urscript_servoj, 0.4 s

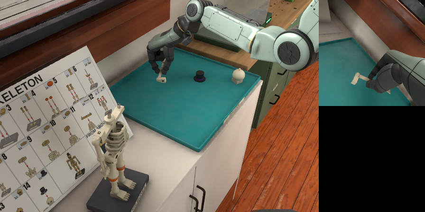R joints 21 15 78 20 -62 -36, 648 -141 70, 0 -2 -100, 98 18 0, 0, tips 19 44 149, 22 68 151, 8 53 80, -13 50 70. Torso joints 748. Camera 165 718 694, 38 -68 -63, -87 -49 0
servoj([0.3735, 0.2582, 1.3683, 0.3433, -1.0748, -0.6367])
rq_move(255)
set_thumb([0.019, 0.044, 0.149])
set_index([0.022, 0.068, 0.151])
set_middle([0.008, 0.053, 0.080])
set_ring([-0.013, 0.050, 0.070])
set_torso([0.748])

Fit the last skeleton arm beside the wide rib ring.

servoj([0.2896, 0.1988, 1.5131, 0.2306, -1.1182, -0.7746])
set_thumb([0.020, 0.052, 0.147])
set_index([0.023, 0.062, 0.149])
set_middle([0.008, 0.053, 0.079])
set_ring([-0.013, 0.050, 0.071])
